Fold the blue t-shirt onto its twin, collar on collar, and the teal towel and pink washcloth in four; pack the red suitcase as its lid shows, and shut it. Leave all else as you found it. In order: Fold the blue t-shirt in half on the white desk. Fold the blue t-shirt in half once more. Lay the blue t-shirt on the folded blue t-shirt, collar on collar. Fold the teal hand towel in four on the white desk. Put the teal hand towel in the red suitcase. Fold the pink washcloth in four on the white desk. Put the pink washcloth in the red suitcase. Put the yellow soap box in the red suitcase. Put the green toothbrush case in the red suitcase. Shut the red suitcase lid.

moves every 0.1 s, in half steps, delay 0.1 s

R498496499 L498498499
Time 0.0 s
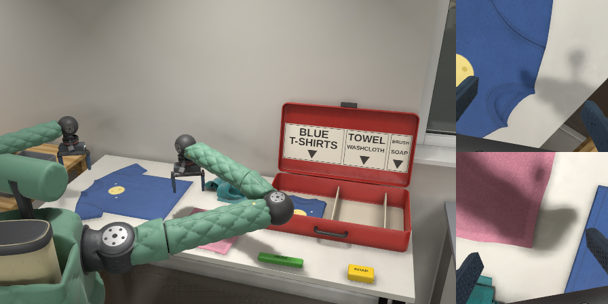C527 R451755666500600500400500492110e536718574 L319748707500600500400500492110e213707638

R507490490
R523484480501504498500
R546474465503506500500 L498496496
R564464451503508500500
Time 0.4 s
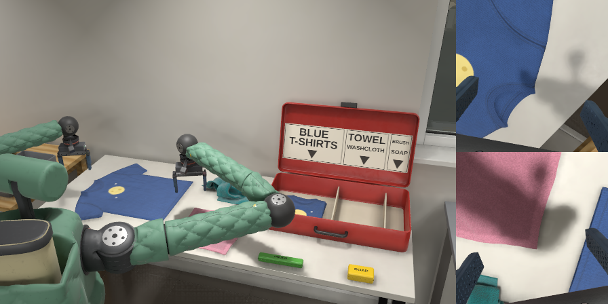C527 R456752662500600501400501494110e538720568 L319748707500600500400500492110e213707638

R575458444503510500500
R578456443503512500500
R578458443503510500500
R578456443503510500500
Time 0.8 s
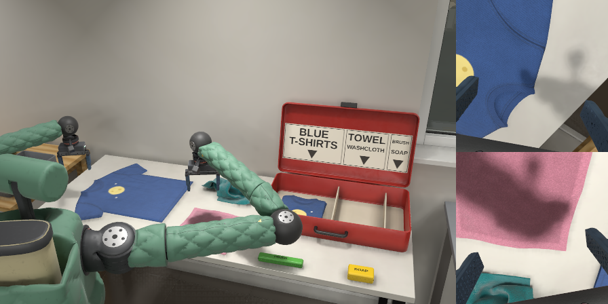C527 R472744651500600503400500502110e541725550 L319747707500600500400500492110e213707638

R578456443503510500500
R578458443501512498500
R578458443502512497500e500532443
R578456443502510497500
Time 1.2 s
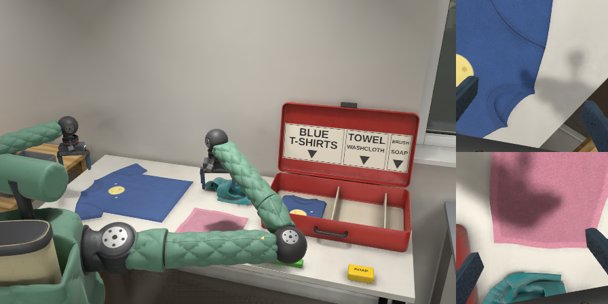C527 R489736640501600505400501510110e542732535 L319748707500600500400500492110e213707638

R576458445503510500500
R574460445503510500500e497500438
R575458444503510500500e496482429
R576456442501510498500e494468428
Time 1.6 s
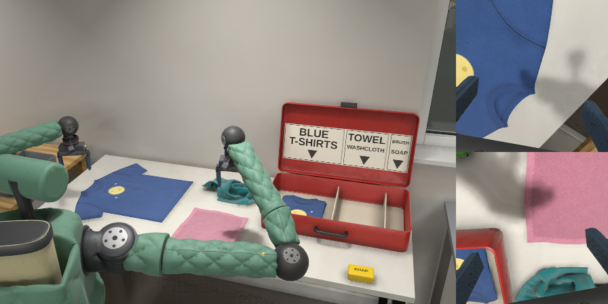C527 R505728628501600507401500517110e541734520 L319747707500600500400500492110e213707638

R578458443501510498500e492470434
R578458443504510498500e489464424
R578458443504510498500e484450421 Le506504505
R579456442503512500500e478432419
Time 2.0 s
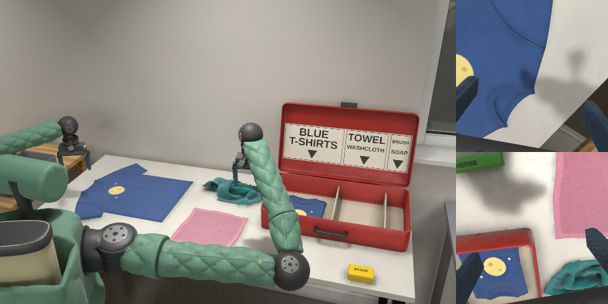C527 R521720617503600509403500524110e538727503 L319747707500600500400500492110e213707638

R578458443503510500500e474424418
R576458442504510498500e467414420
R575456444504510498500e460402420
R578458443503512500500e454394425
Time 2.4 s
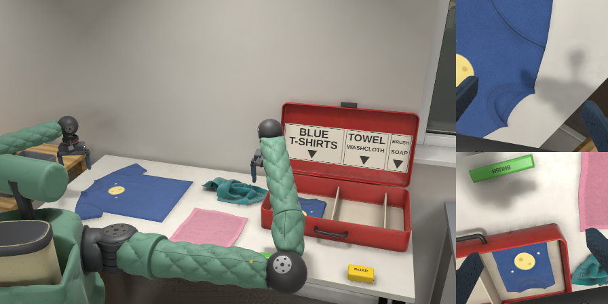C527 R538711605504599511405500531110e531709484 L319748707500600500400500492110e213707638

R576456445504510498500e458412443
R576456445504510498500
R568462449504510498500
R554472461503508500500
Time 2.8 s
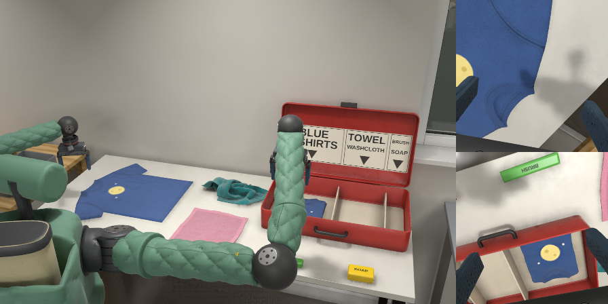C527 R553703595505599513407500538110e524697474 L319748707500600500400500492110e213707638

R533482472
R512488487
hold
hold
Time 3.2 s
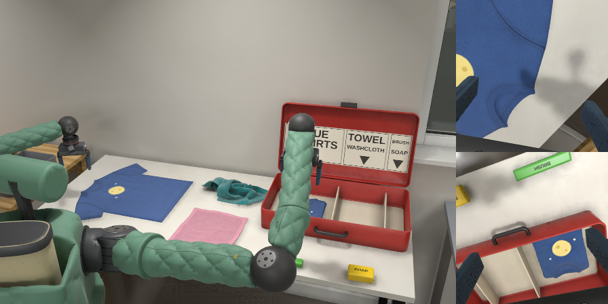C527 R558701591505599513408499539110e523697473 L319748707500600500400500492110e213707638

hold
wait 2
R496494495
hold
hold
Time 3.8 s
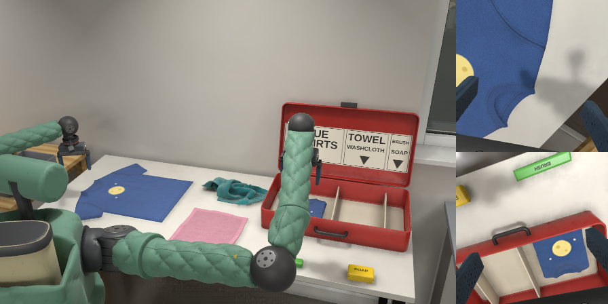C527 R558701591505599513408500539110e523697472 L319748707500600500400500492110e213707638

hold
R503496502505500496500
R510494507512502494500
R518492513522502491500
R522490517528500489500
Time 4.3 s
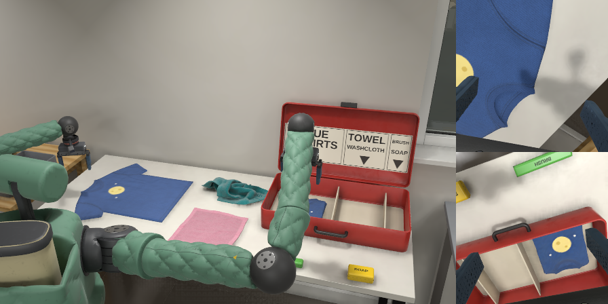C527 R559700592508598518408500540110e523700471 L319748707500600500400500492110e213707638

R525490516530500487500
R527490518531500486500
R526488519531500486500
R524488518531500486500
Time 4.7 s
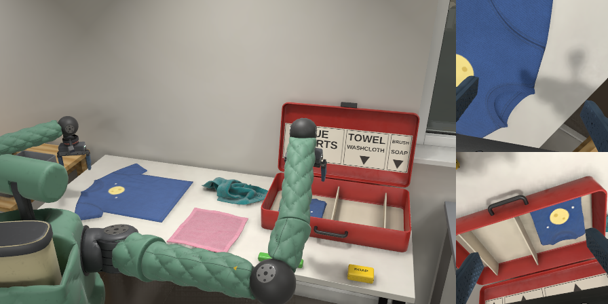C527 R565699596517591538408500540110e522708468 L319747707500600500400500492110e213707638

R525488516532500487500
R524488515530500487500
R520488513526500489500
R514492511519500492500
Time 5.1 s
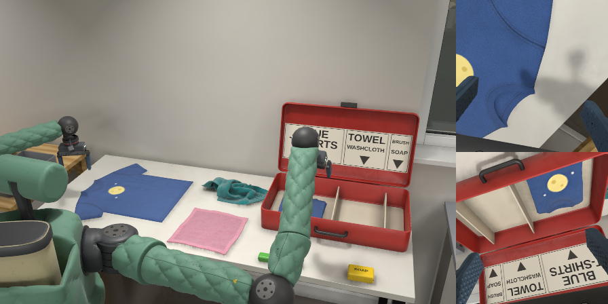C527 R571697600525579557408500540110e521716464 L319747707500600500400500492110e213707638

hold
R500496500
hold
hold
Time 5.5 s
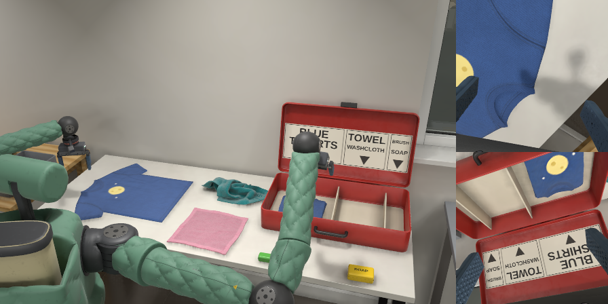C527 R572697602527575561408500540110e521718464 L319748707500600500400500492110e213707638

hold
R497496500502500501500
R492498507503500502500
R486500515505500506500
R481502526506498509500
R474502538508498513500
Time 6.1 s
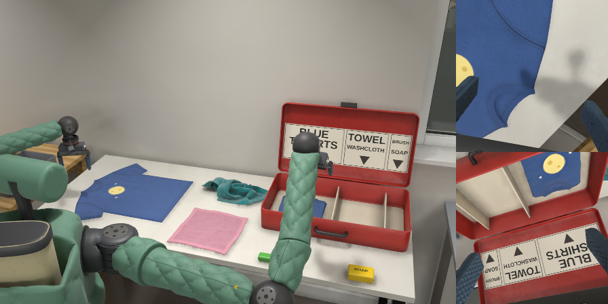C527 R571697604524574563408496540110e522719466 L319748707500600500400500492110e213707638

R467504548511498516500
R459504554513496520500e519506534
R452504561514496525500e519504534
R446504569514496531500e522502541
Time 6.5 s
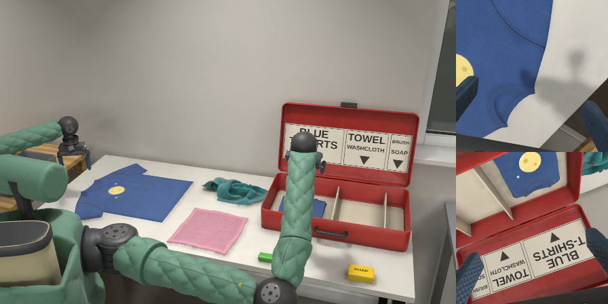C527 R564699615514571569409482537110e526720471 L319748707500600500400500492110e213707638

R437504578516496535500e524504548
R428504583516496539500
R422500584515496544500
R415498586514496548500
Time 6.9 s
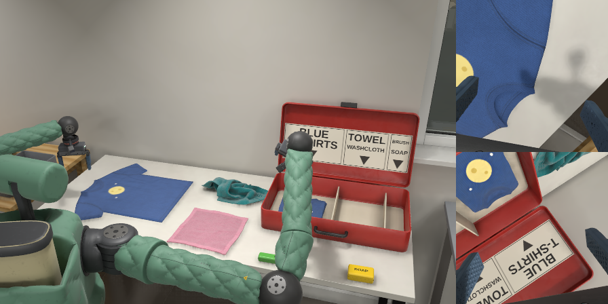C527 R551701632494565576416455532110e530722481 L319748707500600500400500492110e213707638

R404494591513496552500e526508565
R399490592511496558500e525504566
R394486591508496563500
R390482590504496568500
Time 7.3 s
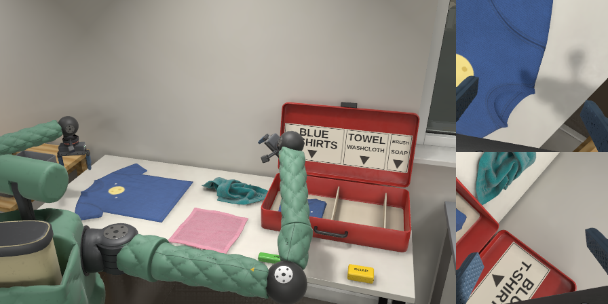C527 R531700651469551581440424525110e535723494 L319747707500600500400500492110e213707638

R390482587500496570500
R388476586495494574500
R385474586490494577500
R387472580486496579500
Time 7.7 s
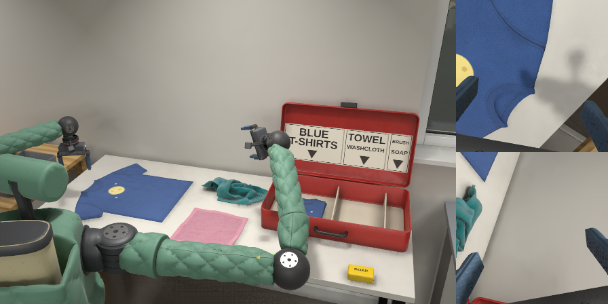C527 R509697670446530578484405526110e539724510 L319748707500600500400500492110e213707638

R387472580478496583500e514508601
R391472578472494584500e511510606
R389474582468492586500e507506610
R392478581462494587500e504502611
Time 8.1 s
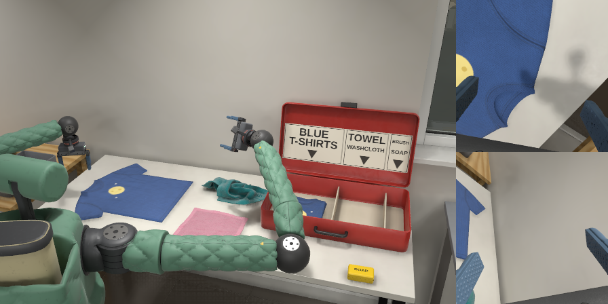C527 R486692687432506573538418542110e542725530 L319748707500600500400500492110e213707638

R394484581456494585500
R399488582452494584500
R405496584449494582500
R410500587444496581500
